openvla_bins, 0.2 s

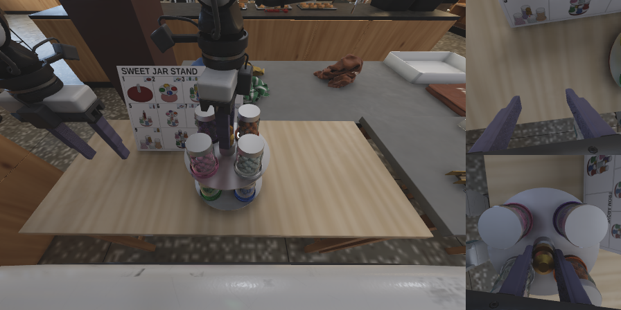R -15 -43 369, -1 60 80, 19 -78 59, 35. L -315 -5 387, 0 61 79, 100 0 0, 76. Base. Head 0 53. Camera 494, 0 -60 -80

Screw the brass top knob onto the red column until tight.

127 127 128 126 183 201 0 128 128 128 128 128 128 151 128 128 128 128 128
